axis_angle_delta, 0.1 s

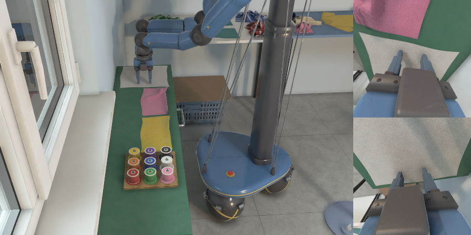R 528 -236 771, 0 0 -100, 100 -1 0, 50. L 532 -52 771, 0 0 -100, 100 -1 0, 50. Base. Camera 499 1677 1682, -6 -83 -55, -100 8 0

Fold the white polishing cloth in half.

right position: 0.0 0.0 0.1; rotation: -0.54 -0.76 -0.36 0.1
left position: 0.0 0.0 -0.1
base: 0.0 0.0 0.0
